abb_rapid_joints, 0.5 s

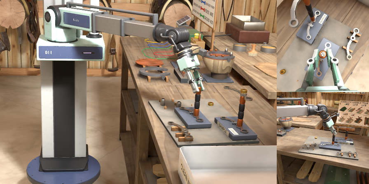R joints -37 92 173 173 0 -59 0, 797 555 156, 44 32 -84, 59 -80 0, 20. Torso joints 663. Camera 2501 75 713, -94 13 -32, 13 99 4
MoveAbsJ [-36.6,92.4,173.3,173.3,-0.1,-59.3,0.2], vmax, fine, tool0;
g_MoveTo 20.4;
Set_torso [662.7];

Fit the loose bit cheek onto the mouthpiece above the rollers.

MoveAbsJ [-36.6,93.3,162.7,162.8,-1.0,-61.9,1.8], vmax, fine, tool0;
g_MoveTo 42.6;
